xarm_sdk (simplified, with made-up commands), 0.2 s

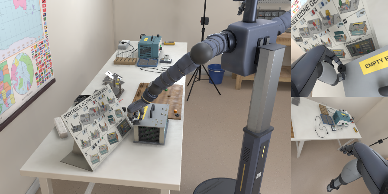R 360 -411 545, 0 0 -100, 100 0 0, 96, tips 15 -12 123, 21 106 124, 4 106 125, -13 107 122, -28 104 102. L 201 661 132, -1 0 -100, -62 -78 0, 11, tips 15 -28 124, 16 -63 125, 7 -44 67, -10 -40 59, -21 -40 53. Base. Camera -927 1446 909, 72 -55 -42, -60 -80 0
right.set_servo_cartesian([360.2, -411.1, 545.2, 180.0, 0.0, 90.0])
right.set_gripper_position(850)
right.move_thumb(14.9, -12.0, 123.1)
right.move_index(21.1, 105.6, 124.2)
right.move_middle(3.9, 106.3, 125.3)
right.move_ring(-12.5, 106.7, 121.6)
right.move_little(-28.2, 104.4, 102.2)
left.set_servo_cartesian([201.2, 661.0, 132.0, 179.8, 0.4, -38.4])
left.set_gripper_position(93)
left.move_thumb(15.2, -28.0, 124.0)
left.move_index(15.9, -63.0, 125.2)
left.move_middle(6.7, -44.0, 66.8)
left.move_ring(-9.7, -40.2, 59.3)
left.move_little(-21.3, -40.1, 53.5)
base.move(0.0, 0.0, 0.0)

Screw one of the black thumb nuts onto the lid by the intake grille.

right.set_servo_cartesian([361.2, -410.7, 545.1, 180.0, 0.0, 90.0])
left.set_servo_cartesian([201.2, 662.3, 132.4, 180.1, 0.2, -65.0])
left.set_gripper_position(0)
left.move_thumb(16.1, -41.1, 121.0)
left.move_index(17.7, -49.8, 121.1)
left.move_middle(6.7, -44.0, 63.8)
left.move_ring(-9.7, -41.3, 57.2)
left.move_little(-21.2, -41.0, 52.1)
